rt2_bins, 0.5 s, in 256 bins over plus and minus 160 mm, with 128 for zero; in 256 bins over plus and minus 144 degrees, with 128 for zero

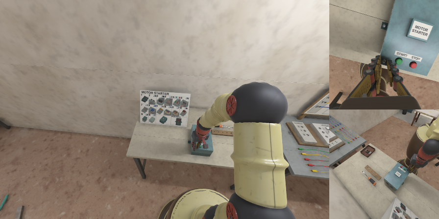R 451 -57 124, 0 0 -100, 13 -99 0, 14. Base. Camera 55 186 972, 66 -4 -75, -6 -100 0

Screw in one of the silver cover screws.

0 132 124 128 128 128 185 228 128 128 128
